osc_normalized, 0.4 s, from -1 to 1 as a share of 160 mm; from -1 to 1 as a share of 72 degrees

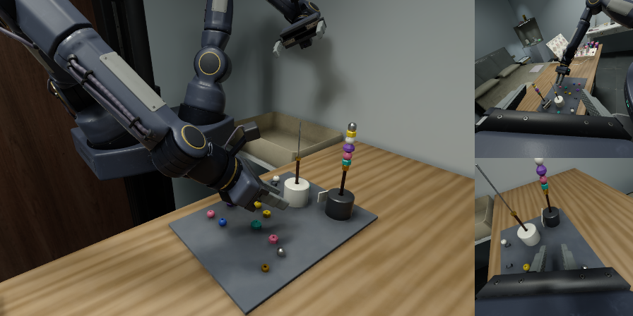R 557 -8 871, 25 76 -60, 93 -36 -7, 29. L 345 276 1125, 53 -80 -28, -82 -40 -41, 110. Base. Camera 875 -366 1189, -70 57 -44, 64 77 -2

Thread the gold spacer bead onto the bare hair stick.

[0.141, -0.231, -0.037, -0.088, 0.045, -0.198, 0.48, 0.000, 0.000, 0.000, 0.000, 0.000, 0.000, -1.00, 0.000, 0.000, 0.000]
